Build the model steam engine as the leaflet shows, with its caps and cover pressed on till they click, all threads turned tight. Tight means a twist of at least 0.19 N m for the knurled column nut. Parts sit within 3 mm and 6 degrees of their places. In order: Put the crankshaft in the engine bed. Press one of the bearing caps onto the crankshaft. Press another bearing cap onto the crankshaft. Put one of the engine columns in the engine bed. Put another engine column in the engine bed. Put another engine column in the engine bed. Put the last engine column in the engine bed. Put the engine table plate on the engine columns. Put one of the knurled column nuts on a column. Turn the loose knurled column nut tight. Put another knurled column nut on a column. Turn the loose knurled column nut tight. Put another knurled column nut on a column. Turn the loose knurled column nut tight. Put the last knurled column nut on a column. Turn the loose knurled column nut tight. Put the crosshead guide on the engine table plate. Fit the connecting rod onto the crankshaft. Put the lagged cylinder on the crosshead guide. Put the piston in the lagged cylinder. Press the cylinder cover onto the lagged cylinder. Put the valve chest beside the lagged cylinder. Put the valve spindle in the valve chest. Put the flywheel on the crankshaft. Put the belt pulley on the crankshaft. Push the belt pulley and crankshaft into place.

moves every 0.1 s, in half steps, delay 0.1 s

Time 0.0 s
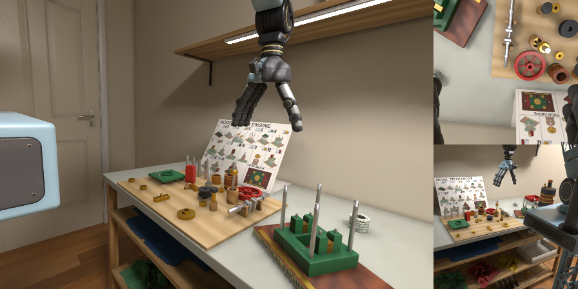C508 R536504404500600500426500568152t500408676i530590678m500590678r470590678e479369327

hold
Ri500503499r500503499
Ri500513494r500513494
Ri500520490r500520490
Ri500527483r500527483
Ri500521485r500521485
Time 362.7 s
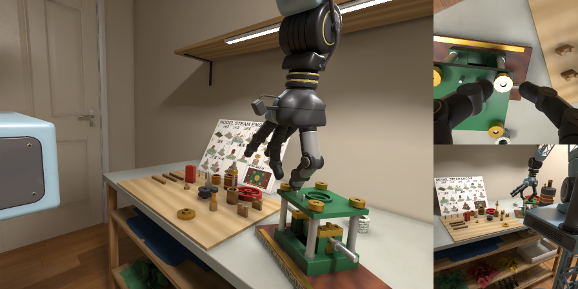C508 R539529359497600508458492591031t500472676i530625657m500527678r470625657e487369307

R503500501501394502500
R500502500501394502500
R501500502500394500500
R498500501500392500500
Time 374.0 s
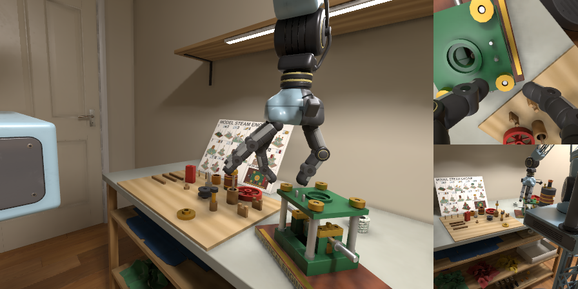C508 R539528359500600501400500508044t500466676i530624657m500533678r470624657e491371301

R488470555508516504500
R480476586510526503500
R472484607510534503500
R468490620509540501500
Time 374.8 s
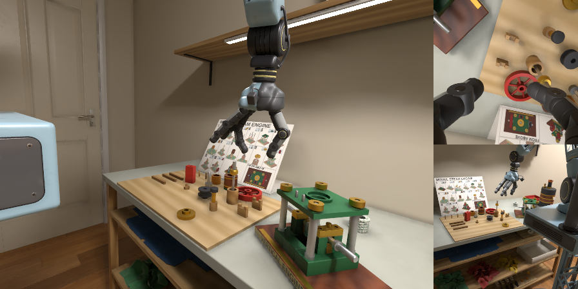C508 R528522398501599511415495552054t500460676i530624657m500537678r470624657e487371317

R468510596504540499500
R469512592504538499500
R468514588506538498500
R468514583506538498500
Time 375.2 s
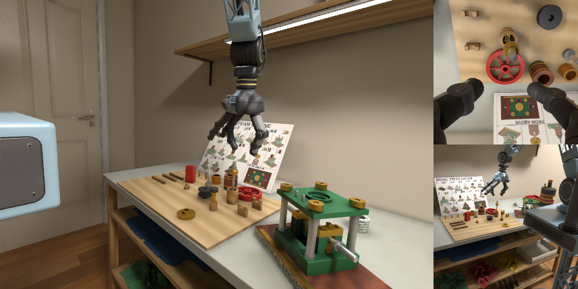C508 R522524418504599513433493574054t500460676i530624657m500537678r470624657e484373334

R467518580504538499500
R465522576503538497500
R465522574505540496500
R463524575505540496500e470524566
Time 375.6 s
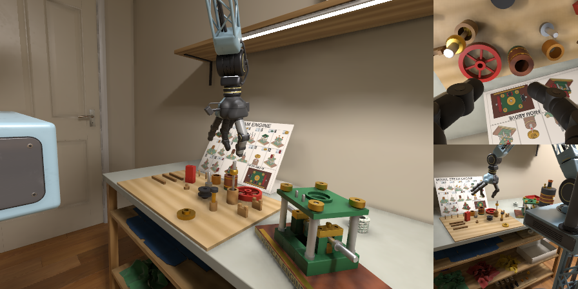C508 R515529436510599513458492590054t500460676i530624657m500537678r470624657e477377350

R461530575504540494500e482532562
R463536575504538494500e484536563
R460544572506534492500e483540565
R462550567507526491500e480540564
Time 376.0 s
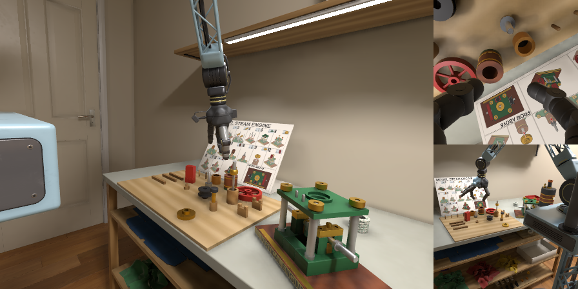C508 R507535452517598512485490598054t500460676i530624657m500537678r470624657e472383364

R474550545507514491500
R487544522506502492500
R496542506
R500542500
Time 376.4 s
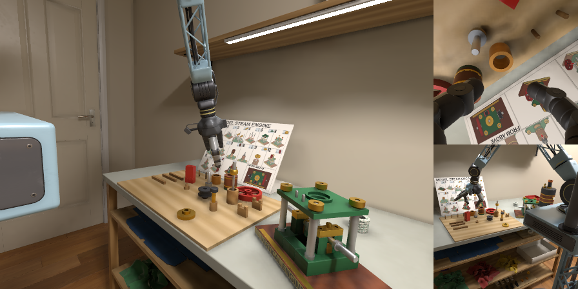C508 R502546460523596514493487599054t500460676i530624657m500537678r470624657e467391376

R501526497
R499506498
hold
R502500499
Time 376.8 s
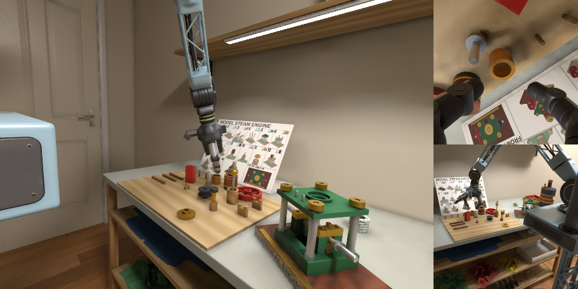C508 R502550460524596515493487599054t500460676i530624657m500537678r470624657e467394379

hold
hold
R499510498
R500524500
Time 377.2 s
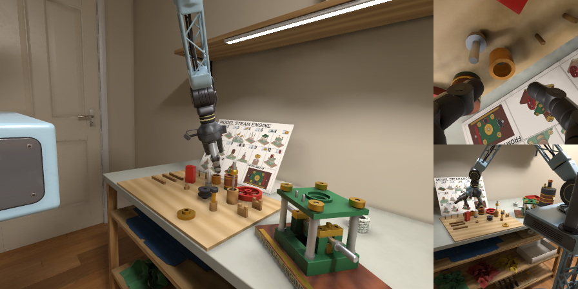C508 R502550460523596515493487599054t500460676i530624657m500537678r470624657e467394379

R498538501
R499544503
R500542500
R502534499
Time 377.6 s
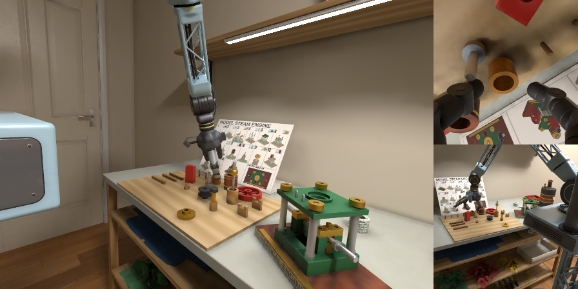C508 R502559460523596514493487599054t500460676i530624657m500537678r470624657e467398383

R500520500
hold
hold
hold
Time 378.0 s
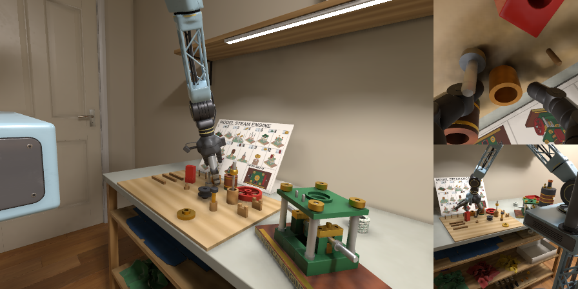C508 R502562460523596515493487599054t500460676i530624657m500537678r470624657e466401386

R500500500t500501500m500499500
R500502500t500504500m500496500
Rt500506500m500494500
Rt500506500m500494500
R500500500t500506500m500494500
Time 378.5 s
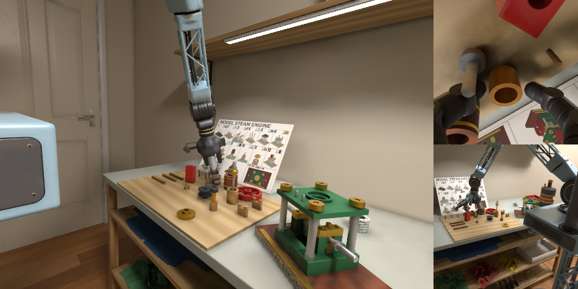C508 R502563460523596515493487599046t500464676i530624657m500533678r470624657e466401386

Rt500506500m500494500
Rt500506500m500494500
Rt500501500m500499500
Rt500509497i500497503m500486495r500498502
Rt500518493i500493506m500473489r500493506
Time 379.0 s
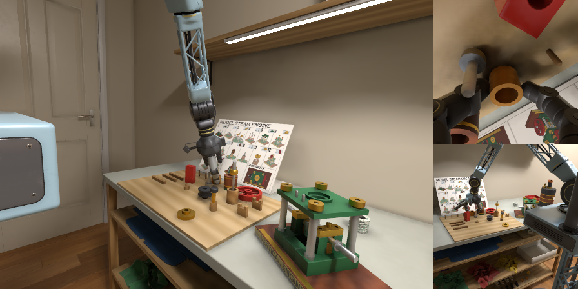C508 R502563460523596515493487599036t500469677i530624657m500528679r470624657e466401386

Rt500525490i500493506m500463483
R499496498i500492506m500465485r500492506
R500490500i500492506r500492506
R500482500i500492506m500464485r500492506
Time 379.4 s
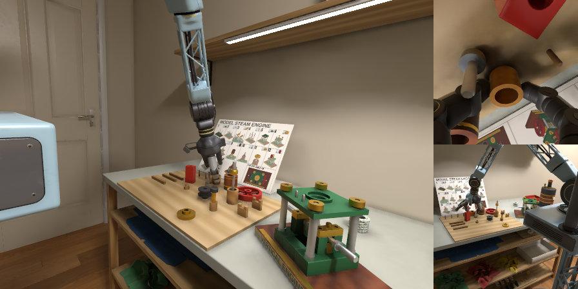C508 R502563460523596514493487599032t500471675i530617663m500527677r470617663e466401386

R502476499i500492505r500492505
R499474498i500492505r500492505
R497476499i500492505r500492505
R498486501i500492505r500492505
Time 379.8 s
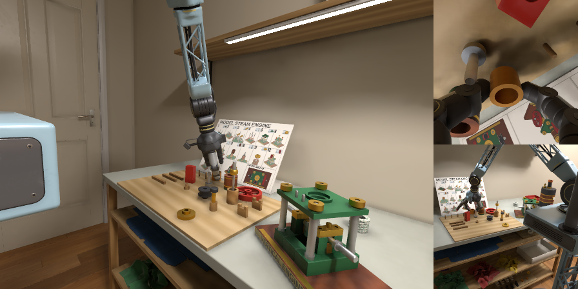C508 R502558460524596515493487599032t500471675i530607670m500526677r470607670e466398384

R500494500
hold
hold
R508476499500508500500
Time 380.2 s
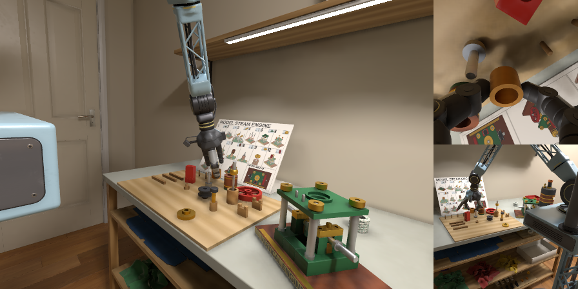C508 R502557460523596515493487599032t500471675i530600675m500526677r470600675e466397383

R519450493500516500500
R535426473500518500500
R547416447500518500500
R555420423
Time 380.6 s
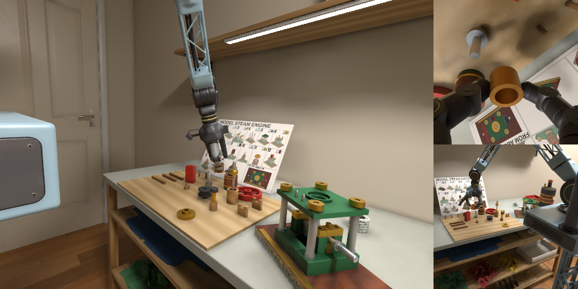C508 R506548458525596512501487599032t500471675i530599675m500526677r470599675e466392378

R558430405498504501500
R560440394498500501500
R559446390498498501500
R557452386498494501500e525454402
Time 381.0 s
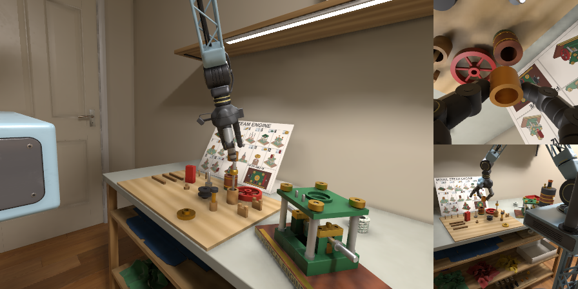C508 R518532439525596511506487599032t500471675i530599675m500526677r470599675e469379360

R557456384498494501500
R557462384500494500500
R551464386500496500500e498466422
R549468387498498501500e485468435
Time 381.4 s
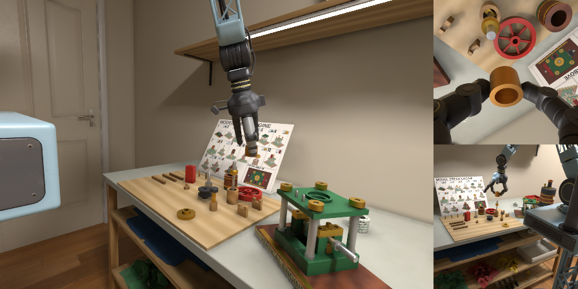C508 R530523415525596512502487599032t500471675i530599675m500526677r470599675e472370340

R548470385498498501500e479472446
R546476384e482476445
R543480381498502501500e488480443
R541486377498506501500e493484443
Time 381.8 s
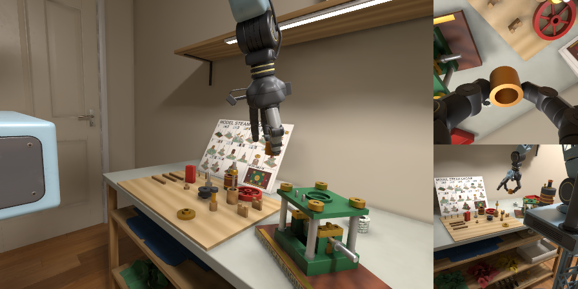C508 R540517390525596513500487599032t500471675i530599675m500526677r470599675e469363326

R538492374498508501500e495488444
R533504378498508501500
R529518386498506501500
R522530412498500501500
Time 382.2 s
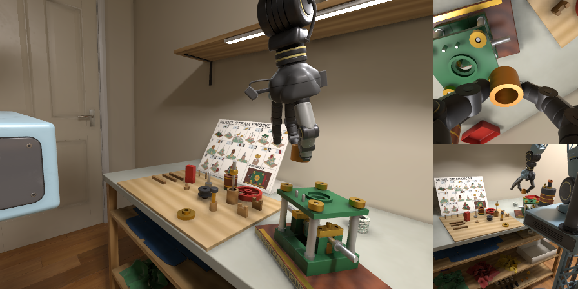C508 R548516363525596511505487599032t500471675i530599675m500526677r470599675e468361314

R514536444498492501500
R508540474498490501500
R504542492
R500530500
